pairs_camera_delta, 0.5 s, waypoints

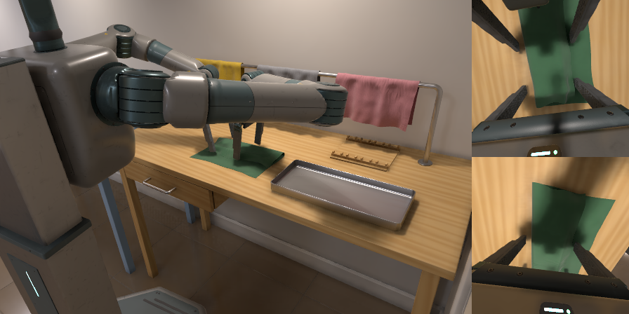R 43 -33 1286, -6 82 57, -60 42 -68, 126. L -47 -60 1349, 21 90 38, -60 43 -68, 126. Base. Camera 1419, -8 -87 -48

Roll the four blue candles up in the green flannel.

R: position x=+1 y=+7 z=+4 rotation rx=-0.4 ry=+0.4 rz=-0.7 | L: position x=+1 y=+7 z=+5 rotation rx=+0.4 ry=-0.3 rz=+0.4 | base forward=+0 left=+0 turn_left=+0.0
